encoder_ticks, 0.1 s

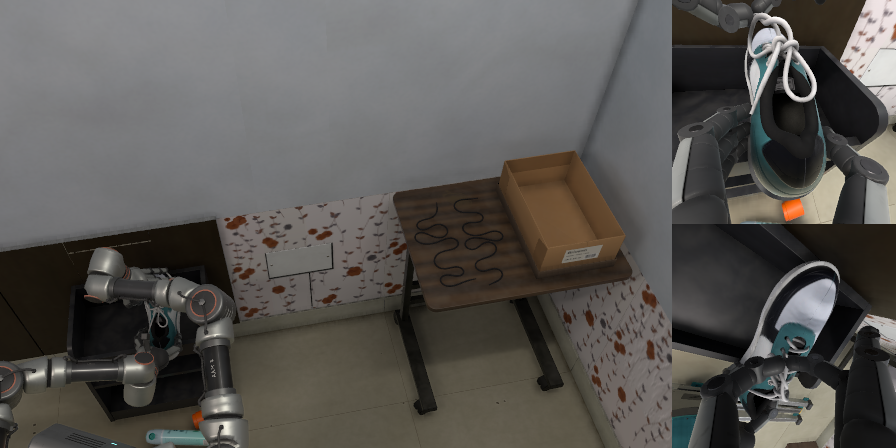R joints 106 17 -108 77 95 -91 125, 706 -181 549, 10 -28 -96, 37 -88 30, 0, tips 0 -8 129, 23 88 141, 0 9 131, -23 88 141. L joints 98 -8 -110 92 -153 68 14, 603 -184 470, 84 -34 -43, -38 -93 -1, 75, tips 0 48 145, 23 -42 147, 0 -44 147, -23 -47 147. Torso joints 188. Base. Camera -541 -318 2212, 60 -22 -77, -36 -93 -2
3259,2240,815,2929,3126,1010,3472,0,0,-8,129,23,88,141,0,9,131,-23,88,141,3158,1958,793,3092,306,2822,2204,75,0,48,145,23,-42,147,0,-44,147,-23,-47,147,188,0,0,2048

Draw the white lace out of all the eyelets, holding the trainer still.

3275,2232,829,2927,3139,987,3473,0,0,4,120,23,91,139,0,-11,117,-23,91,139,3158,1958,792,3091,307,2821,2203,60,0,24,142,23,-27,145,0,-29,145,-23,-35,147,188,0,0,2048
